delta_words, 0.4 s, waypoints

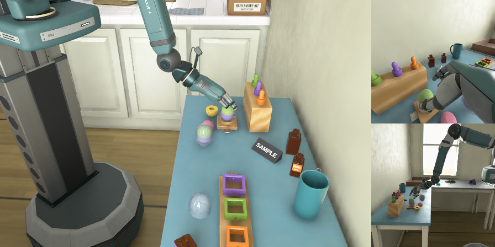R 126 519 862, 55 75 36, 54 1 -84, 42, tips 15 8 125, 15 86 126, 7 43 74. Camera 617, -1 57 82, 100 2 0

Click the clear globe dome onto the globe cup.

R left 63 up 32 near 150 tipaway 2 cw 17 tipright 4 open 1t500499500i500501500m500500500
